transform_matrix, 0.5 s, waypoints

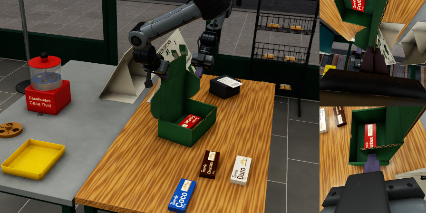R 179 137 184, 26 66 -71, 93 -37 0, 0. L 329 298 276, -34 -66 -67, 89 -45 -1, 7. Base. Camera 327 1838 948, 1 -88 -47, -100 -2 2
right matrix: 0.262 0.929 0.260 0.179 0.659 -0.369 0.655 0.137 0.705 0.000 -0.709 0.184; gripper: 0.000
left matrix: 0.301 0.891 -0.341 0.329 0.598 -0.454 -0.660 0.298 -0.743 -0.006 -0.670 0.276; gripper: 0.007
base: 0.000 0.000 0.000

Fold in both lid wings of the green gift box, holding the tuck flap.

right matrix: 0.262 0.930 0.260 0.187 0.658 -0.369 0.656 0.151 0.706 -0.001 -0.708 0.184; gripper: 0.040
left matrix: 0.298 0.894 -0.336 0.329 0.600 -0.449 -0.662 0.297 -0.742 -0.004 -0.670 0.276; gripper: 0.000
